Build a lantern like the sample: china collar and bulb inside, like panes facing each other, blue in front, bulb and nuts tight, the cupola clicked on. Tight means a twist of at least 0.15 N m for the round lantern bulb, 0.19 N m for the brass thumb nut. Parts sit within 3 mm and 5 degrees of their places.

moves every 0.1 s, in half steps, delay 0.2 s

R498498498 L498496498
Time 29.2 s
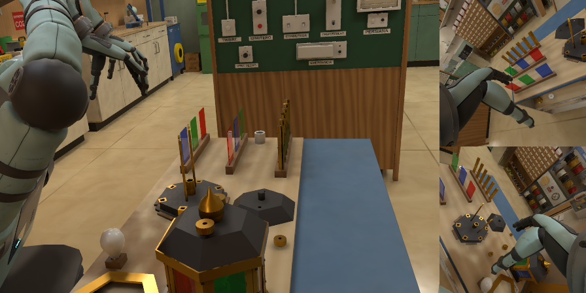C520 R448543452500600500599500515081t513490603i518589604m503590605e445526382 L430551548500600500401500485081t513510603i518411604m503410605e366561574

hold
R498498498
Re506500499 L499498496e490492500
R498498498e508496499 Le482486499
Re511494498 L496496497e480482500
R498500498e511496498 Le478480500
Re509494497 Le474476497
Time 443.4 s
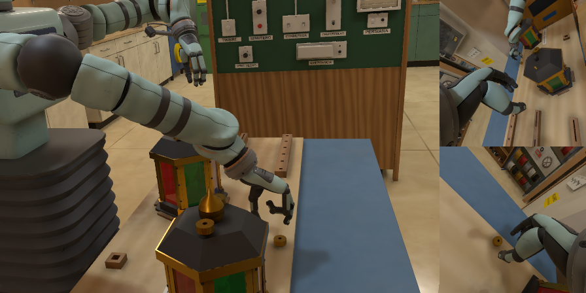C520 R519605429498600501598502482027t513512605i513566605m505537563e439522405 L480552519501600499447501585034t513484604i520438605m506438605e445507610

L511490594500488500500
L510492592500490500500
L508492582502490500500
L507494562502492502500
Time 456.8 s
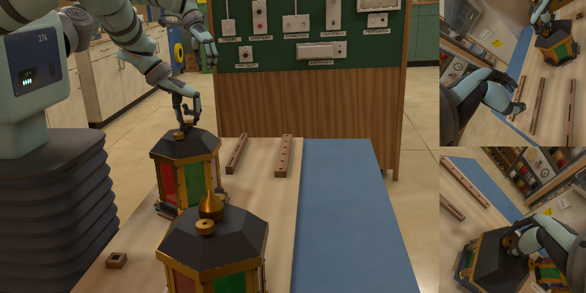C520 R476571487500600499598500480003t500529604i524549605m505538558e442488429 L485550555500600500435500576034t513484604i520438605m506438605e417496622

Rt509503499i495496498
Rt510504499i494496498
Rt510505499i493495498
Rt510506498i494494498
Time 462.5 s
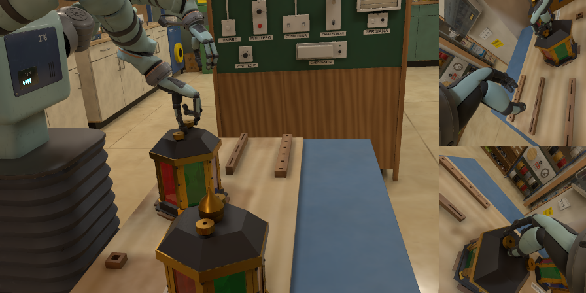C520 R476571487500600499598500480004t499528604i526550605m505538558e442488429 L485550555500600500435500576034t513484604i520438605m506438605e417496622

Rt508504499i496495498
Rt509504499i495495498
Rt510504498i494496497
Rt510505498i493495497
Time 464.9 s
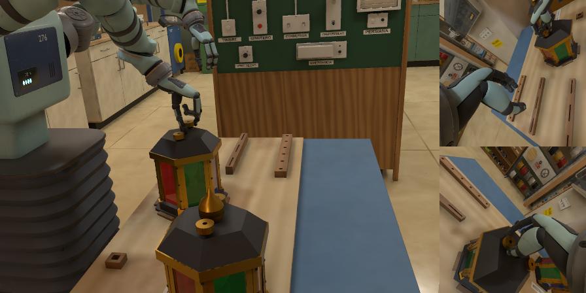C520 R476571487500600499598500481006t502526604i522551606m505538558e442488429 L485550555500600500435500576034t513484604i520438605m506438605e417496623

Rt510507498i495493498
Rt509508498
Rt505500500i497500500
Rt503497500i498503500
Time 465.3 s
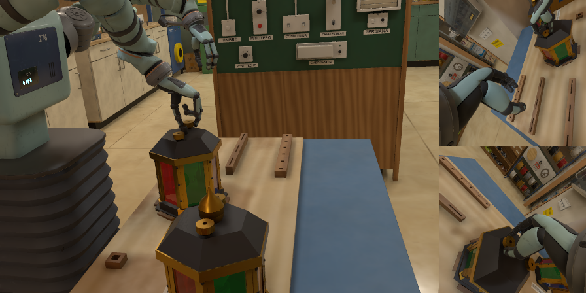C520 R476571487500600499598500481011t509523604i515555606m505538558e442488429 L485550555500600500435500576034t513484604i520438605m506438605e417496623

Rt502495500i499504500
Rt498496499i501503499
Rt492499500i507501500
Rt486503500i512497500
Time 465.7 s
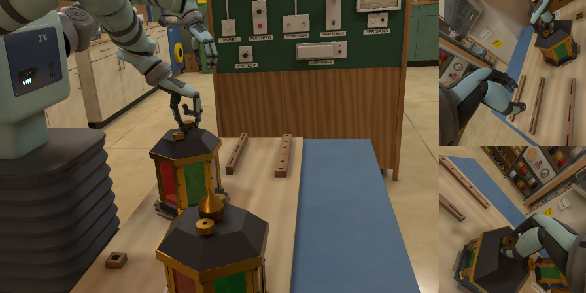C520 R476571487500600499598500481015t514520605i512558606m505538558e442488429 L485550555500600500435500576034t513484604i520438605m506438605e417496623

Rt486507500i514494500
Rt491508500i508493500
Rt499509500i501492499
Rt506509499i496491498
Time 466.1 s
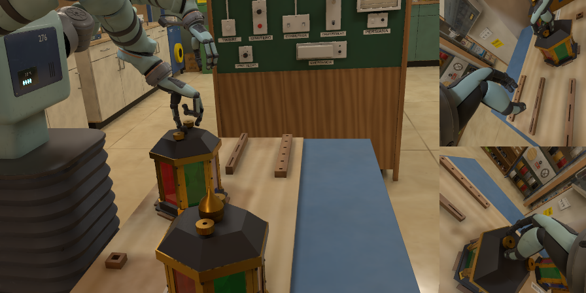C520 R476571487500600499598500481014t501521605i524556606m505538558e442488429 L485550555500600500435500576034t513484604i520438605m506438605e417496622

Rt508509499i495491498
Rt507505499i495494498
Rt507504499
Rt508504499i495495498
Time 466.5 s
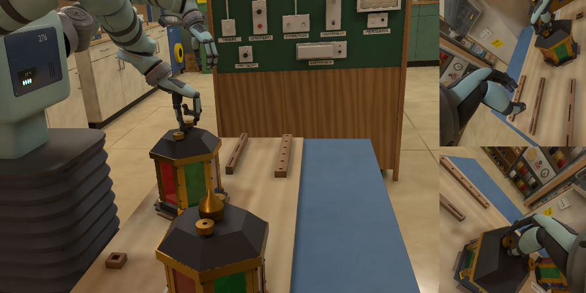C520 R476571487500600499598500480003t500528604i525549605m505538558e442488429 L485550555500600500435500576034t513484604i520438605m506438605e417496622

Rt509504499i495496498
Rt510505499i494496498
Rt511505499i494495498
Rt510506498i494494498
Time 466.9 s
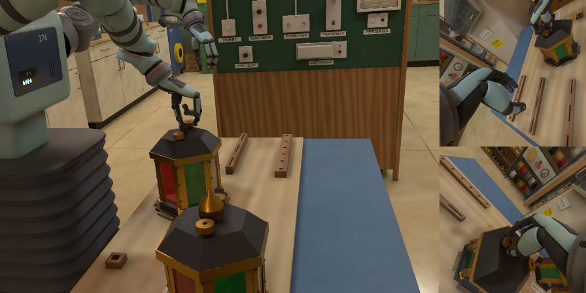C520 R476571487500600499598500481007t503526604i522552606m505538558e442488429 L485550555500600500435500576034t513484604i520438605m506438605e417496623

Rt509507498
hold
Rt504499500i498501500
Rt503496500i498504500
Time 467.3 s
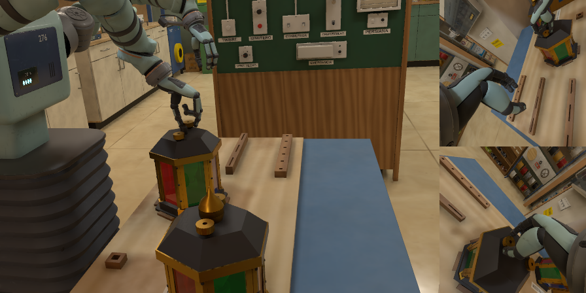C520 R476571487500600499598500481011t510523604i514555606m505538558e442488429 L485550555500600500435500576034t513484604i520438605m506438605e417496623

Rt501496500i499504500
Rt495497500i504503500
R498498498t488501500i510499500
Rt485505500i514495500
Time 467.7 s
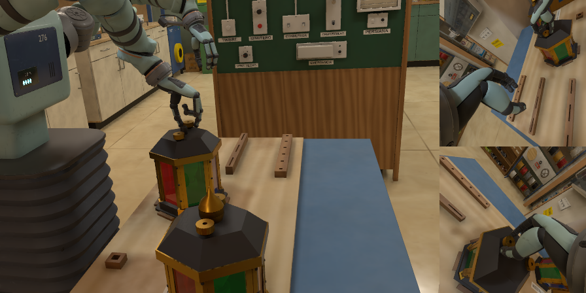C520 R476571487500600499598500481016t514520605i512558606m505538558e442488429 L485550555500600500435500576034t513484604i520438605m506438605e417496623

Rt489508499i511493499
Rt496508499i504492499
Rt503509499i498492498
Rt506509499i494491498
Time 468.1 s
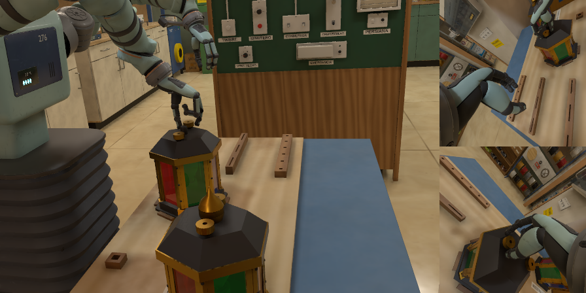C520 R476571487500600499598500480011t499523605i526555606m505538558e442488430 L485550555500600500435500576034t513484604i520438605m506438605e417496622

Rt507505500
Ri496495499
Rt507504500i496495498
Rt508504499i495495498
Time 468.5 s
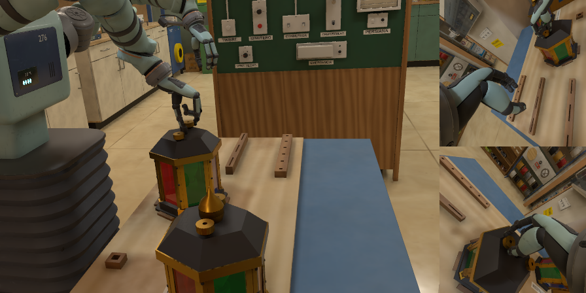C520 R476571487500600499598500480004t501528604i524550605m505538558e442488430 L485550555500600500435500576034t513484604i520438605m506438605e417496623

Rt509504499i494496498
Rt511505499i494495498
Rt511506498i494494497
Rt510507498i495493498
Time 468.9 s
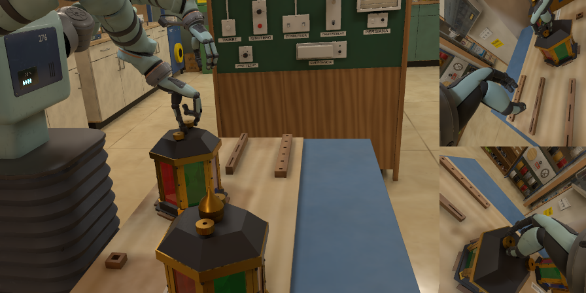C520 R476571487500600499598500481007t503526604i521552606m505538558e442488429 L485550555500600500435500576034t513484604i520438605m506438605e417496622

Rt509508498
Rt505500500i498500500
Rt503497500i499503500
Rt501495500i499504500
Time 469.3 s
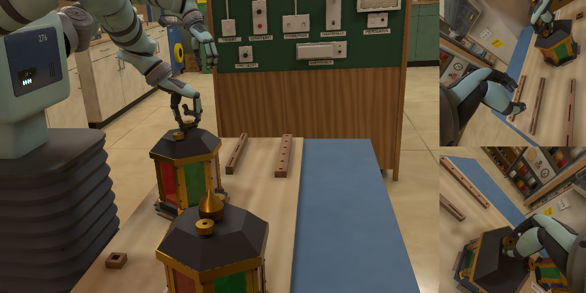C520 R476571487500600499598500481011t511523605i513555606m505538558e442488429 L485550555500600500435500576034t513484604i520438605m506438605e417496622

Rt497496500i502503500
Rt491499500i508501500
Rt486504500i513496500
Rt486507499i513493499
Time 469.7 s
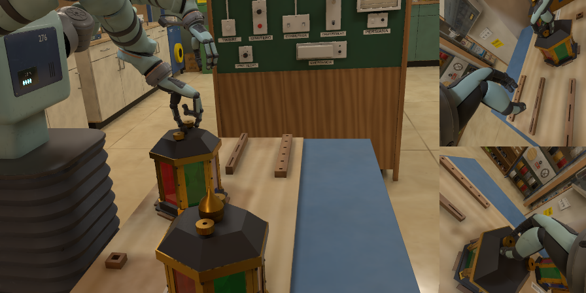C520 R476571487500600499598500481017t513519605i513559606m505538558e442488430 L485550555500600500435500576034t513484604i520438605m506438605e417496623

Rt492508499i507493499
Rt500509500i500492499
Rt506509500i495491499
Rt507508499i494492498
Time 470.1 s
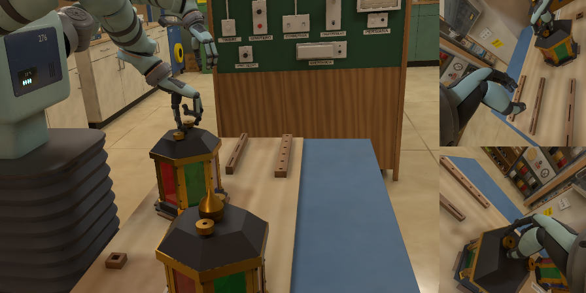C520 R476571487500600499598500480009t498524604i527553605m505538558e442488430 L485550555500600500435500576034t513484604i520438605m506438605e417496623

Rt507505499i495494498
Rt508504499i496495498
Rt508504499i495495498
Rt509504499i494496498
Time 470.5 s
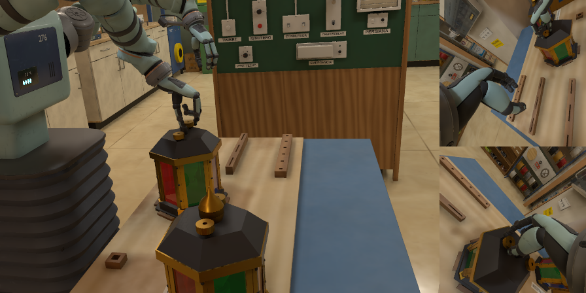C520 R476571487500600499598500480004t500528604i524550605m505538558e442488430 L485550555500600500435500576034t513484604i520438605m506438605e417496622

Rt510505499i494495498
Rt510506499i494494498
Rt510507498i495493498
Rt509508498
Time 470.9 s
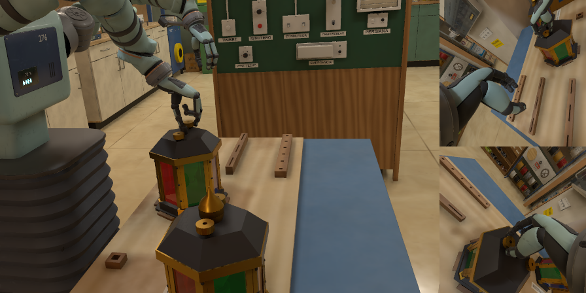C520 R476571487500600499598500481009t504524604i519553606m505538558e442488429 L485550555500600500435500576034t513484604i520438605m506438605e417496623

Rt508509498
Rt504498500i498502500
Rt503496499i499505499
Rt500496499
